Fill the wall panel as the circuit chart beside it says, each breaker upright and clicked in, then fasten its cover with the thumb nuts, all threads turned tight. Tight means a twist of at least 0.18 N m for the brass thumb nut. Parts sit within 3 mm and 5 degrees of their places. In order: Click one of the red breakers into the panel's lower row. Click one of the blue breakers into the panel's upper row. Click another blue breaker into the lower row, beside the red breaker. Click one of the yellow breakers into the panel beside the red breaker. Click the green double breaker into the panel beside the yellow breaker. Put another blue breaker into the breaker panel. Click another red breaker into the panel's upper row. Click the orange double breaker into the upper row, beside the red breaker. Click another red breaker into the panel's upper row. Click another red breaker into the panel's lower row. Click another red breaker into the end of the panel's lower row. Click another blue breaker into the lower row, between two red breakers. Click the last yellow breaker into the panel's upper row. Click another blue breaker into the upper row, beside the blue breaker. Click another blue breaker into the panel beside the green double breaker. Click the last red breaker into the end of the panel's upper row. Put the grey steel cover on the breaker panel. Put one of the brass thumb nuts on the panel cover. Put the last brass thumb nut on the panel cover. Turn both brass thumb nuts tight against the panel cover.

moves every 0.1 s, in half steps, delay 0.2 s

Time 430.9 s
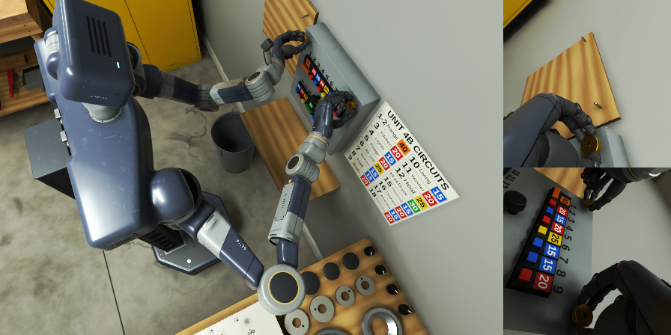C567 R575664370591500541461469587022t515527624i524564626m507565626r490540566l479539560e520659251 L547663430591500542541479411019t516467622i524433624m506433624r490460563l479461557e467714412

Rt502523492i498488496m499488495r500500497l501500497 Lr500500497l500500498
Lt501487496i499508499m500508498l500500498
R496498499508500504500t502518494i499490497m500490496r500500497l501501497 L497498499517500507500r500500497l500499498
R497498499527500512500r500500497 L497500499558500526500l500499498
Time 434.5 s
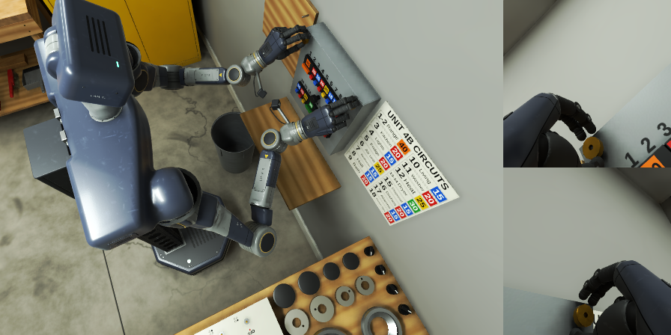C567 R575664370591500541511403477037t515522624i524573625m506573625r490540563l479539557e512717286 L547663431591500541497600507030t517474623i524429625m506430625r490457555l478458551e430719439

R499498496404498455500 L499500496399498454500t499502501i500499500r500502503l500500501
R499496496408500460500e528382416 L499498498397498453500t499502500m500499500r500503504l501501505
R497494499415500464500 L497496499395500454500t499502500r500501506l500500504
R496494501424498465500l501500500e523358452 L497496499395500454500i500499500l500501503e584464450
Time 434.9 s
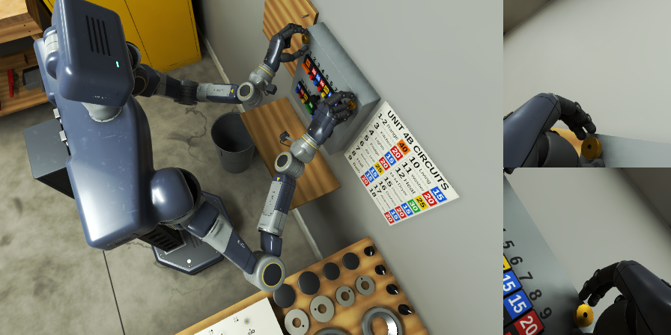C567 R575664370591500541478416549036t515521624i524572625m506572625r490541565l478539559e515702263 L547663431591500541529573438032t516477624i524429625m506429625r490459558l478459552e445723425

R496496501434498470500 L497494499397498453500m500499501r500499503l500500502
R497496503450500477500 L498496501410498459500r500500502
R497496503473500488500 L497498499448500478500r500500502l501500502
L496496501483500493500t499501501
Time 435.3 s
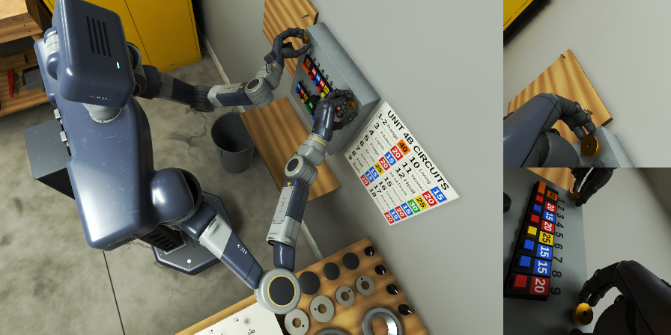C567 R576664370591500541462461584036t515521624i524572625m506572625r490541566l479539559e519672251 L547663430591499542542495409035t516478624i524428625m506428625r490459564l478460557e463717413

Lr500500501
L498498501l500500501
Rt500504500i500495500m500495500 Lt500495500i500504500m500505500l500501502
Lt500494500i500510501
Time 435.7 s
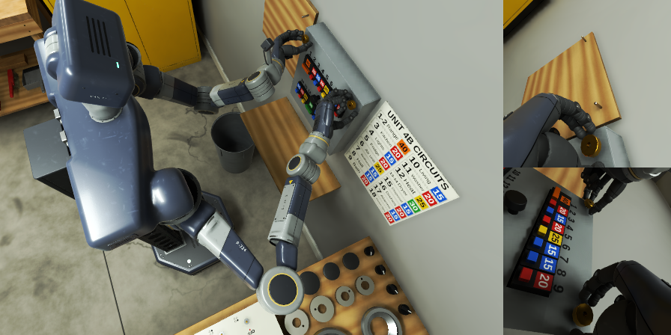C567 R576664370591500541461469587036t515521624i524572625m506572625r490541566l479539559e520662250 L547663430591500542541479411036t515479625i524428625m506427626r490459565l479460558e467714409

Rt500508499i500496499m500497499l500500499 Lt500494500i500507501m500506500
Rt500502500i500497500m500497500l500500501 Lt500495500i499500500m501501500
Rt500503500i500496500m500496500 Lt500497500i499501499m501501499
Rt500497501l500500501 Lt501493498i499508498m500504498l500500499
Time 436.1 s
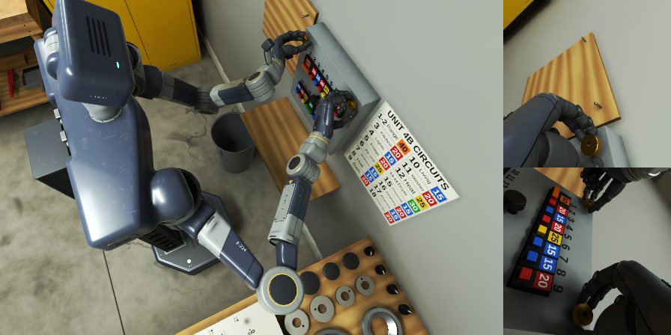C567 R576664370591500541461469586026t515527624i524567625m506568625r490541566l479539559e520662250 L547663430591500542541479411026t515473625i524434626m506431626r490460566l479461560e467714409

Rt500499500i500498500m500498500 Lt501484495i499513497m499510497r500500497l501500497
Rt500510498i499496499m500496499r500500499l500500498 Lt502476491i498517495m499514495
Rt502521493i499491497m499492496r500500497l501500497 Lt502476491i497516495m500513495
Rt502527491i498488496m499489495 Lt502475490i497516495m500513495r500500497l501500497
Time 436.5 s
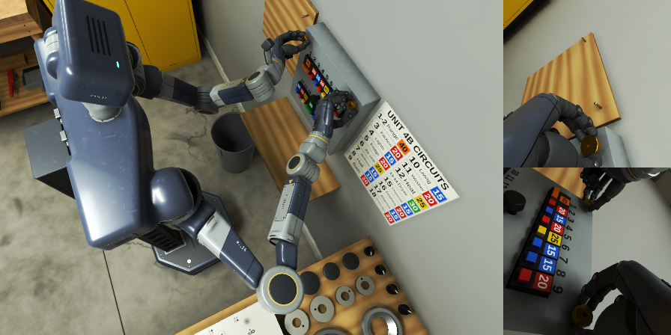C567 R575664370591500541461469586024t515526624i524565625m506565625r490541566l479539560e520662250 L547663431591500542541479411019t515469624i524436626m506433625r490460564l479461558e467714409

R496498499504500501500m499489495r500500497l501501497 L497498497510502505500
R496498499522500509500t502525491i498487496m500488495r500500497e499562504 L497500497548502522500r500500497
R495498498543500519500m500487495l501500498e494614513 L499500496587500537500m499514495r500500497l500500498e449526549
R496500499560500528500r500500497l500500498e485648531 L497502497602500545500
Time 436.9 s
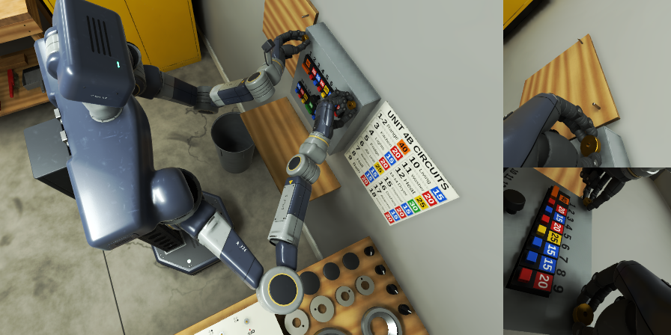C567 R576664370591500541461465585019t515530624i524563625m505564624r490541562l479540556e520664250 L548663431591500542541488410018t515468623i524436626m506433625r491460561l480461555e466715410

R496500501573500532500i497486495l500500498e479650550 L497502499606502548500t503477491r499499497l500499498
R496500499580500536500 L496502501604502549500
R496500501585500538500r500501497l500501498e474616579 L496502501603502547500t502482494i498513496m501510496l500499498
R494500502590500541500 L496500501603502547500t500486495i499511497m501507497r500499499
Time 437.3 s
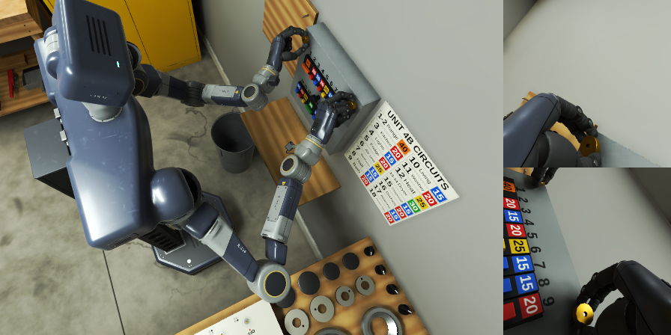C567 R576664370591500542474422557018t515530624i524563625m506564625r490540559l479540554e517692256 L548663430591500542531566432018t515468624i524437626m505434625r490459558l479460553e453721421

R494500502595500543500e482578601 L496500501603502547500t500485495m501508497l500499499e426488566
R494500502601502546500t504525491r499501499l500501499 L496500501600502544500t500483494r500499499
R495500504603502547500e496538616 L497498503595502543500t501481494r500499499
R495498504603500547500 L497498503591502542500t501479493i497512496m499509497r500499499l500499500
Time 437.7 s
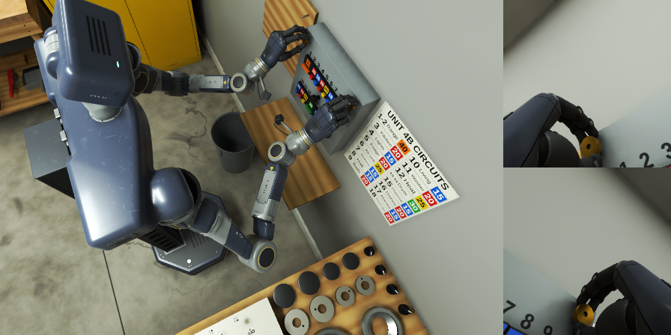C567 R576664370591500542504400491018t514530624i524563625m506564625r490541557l478541552e511714275 L547663431591500542499600501018t516469624i524437626m506435625r490459557l478459551e435722434

R495498504603500547500 L497496503586502540500r500499499e463410589
R495498504601500546500 L496494501580500536500m499510496
R495496504601500546500e509478599 L497494503573500532500e476346591
R495496504601498547500 L497494503560500528500
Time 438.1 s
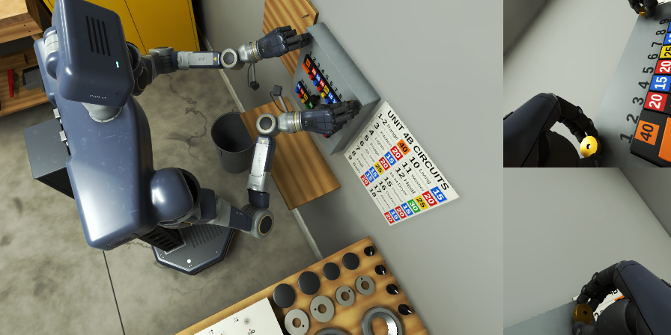C567 R576664370591499541533443425018t515531624i524564625m506564625r490542556l478542552e510720300 L547664431591500541471572563018t516469624i524437626m506435625r490457556l478458551e424709451

R495494504596498545500 L497492503548500523500
R493496505560498528500 L497492503528500514500
hold
L496494501
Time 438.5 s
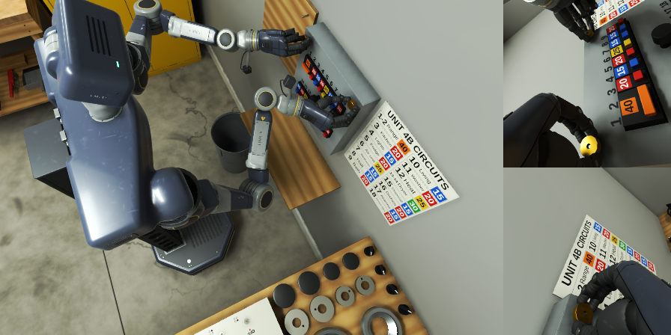C567 R576664370591500541540517410018t516531624i524564625m506564625r490542556l478542552e511715320 L547664431591500541461532586018t516469624i524437626m505434625r490457556l478458551e419675466

Rt500523491r500501499l500500499
Rt500518494i498488496m500491496 Lt500485495i499510497m500507497
R494496502496498499500t500506498i499496499m500497499r500501500l501500500 L496494501495498498500t500495499i500503499m500503499
R494496502488498496500t500499500i500501500m500501500r500499501l500500501e509498489 L497492499489498493500t500501500i500499500m500499500
R494496502462498483500t500498500i500502500m500502500 L497492497472500486500t500502500i499498500m500498500
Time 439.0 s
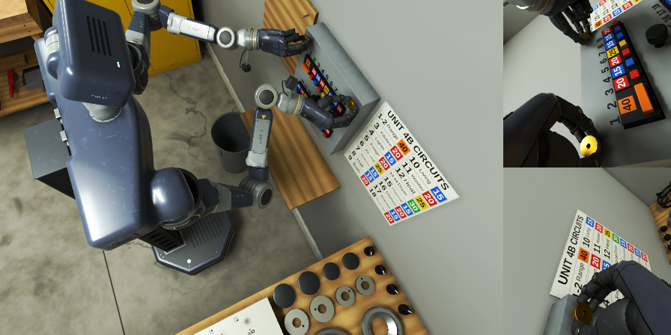C567 R576664370591500541540521411018t517531624i524564625m506564625r490543556l478542551e510714322 L547664431591500541461530587018t516468624i524436626m505434625r490457556l478458551e419671467

R496496501434498470500t499497500i500503500m500503500 L499492496454500478500t500503500i499497500m500497500
R496494499413498458500t499496500i500503500m500504500 L499494496439500470500t500504500i499497500m500496500e524672430
R497494499401500454500t499493501i499505500m500506500r500500502l501498502e500518409 L499496496429500465500t500508500i500493499m500495500r500500503l501502502e530666405
R499498496396500451500m501506500r500499506l501499503 L500498494422500464500t499507500i500494499m501498500r500501503l500501503
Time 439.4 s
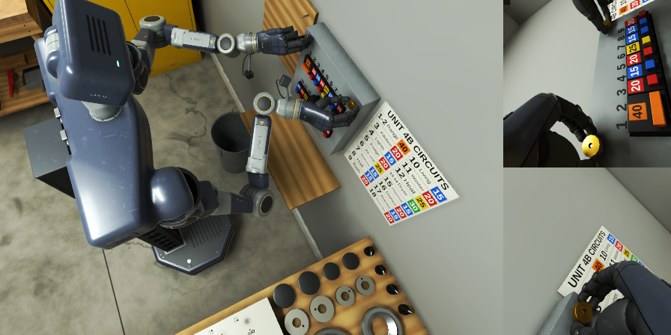C567 R575664371591500541541482411025t517528624i524568626m505568625r490542557l478542552e511716316 L547663431591500541466556576025t516472624i524432626m505431625r490457556l478458551e420688463

R499498496394500452500t499496501i500502500l501498505e495506389 L499500492415500462500t499504500i500497499r500502507l501502506
R499500496394500452500t499498500m501501500l501499504 L500500494410498459500r500501503l500501504
R499498496394498452500m500499500r500500502l500500503e504472384 L498498494406498456500i500501500
R499498498397498453500r500500502l500500502 L499500496404498455500r500500502l500500502
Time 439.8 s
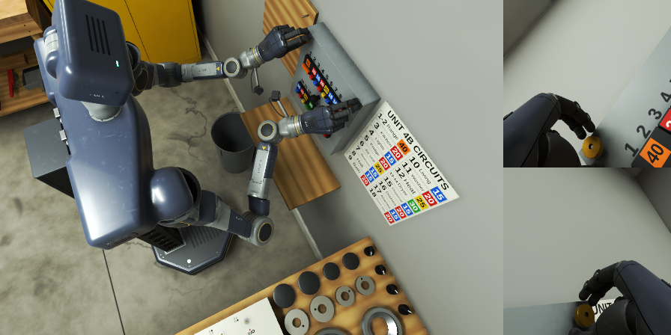C567 R575663371591500541520413456037t516522625i524573626m506574625r490541562l478540556e510720294 L547663431591501541487596526036t515478624i523427625m506428625r490459561l478460555e427718441

R501498497399500454500r500500502e521430391 L497498497401498454500r500500503
R499498496402500456500r500500502l501500501 L499498498399500453500
R499496496407498458500l501500501e530388411 L499498498397500453500r500500502l501500502
R497496499415498462500r500500501 L497496499395498454500r500500502
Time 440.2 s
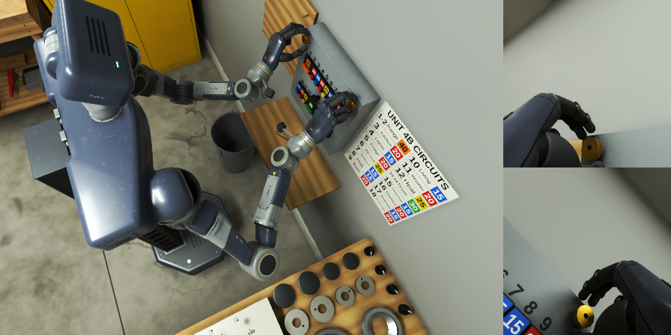C567 R575664370591500540486406532036t515521625i524572626m506573625r490541565l478539558e512710270 L547663431591500541521587455035t515478624i523428625m506428625r490459564l478461558e440725426

R496496499424498465500e529352443 L497494499395498454500
R496494501435500472500 L499494498397500453500r500501501
R499494503445500477500 L498496501407500458500
R497496503469500485500 L496498501443500475500
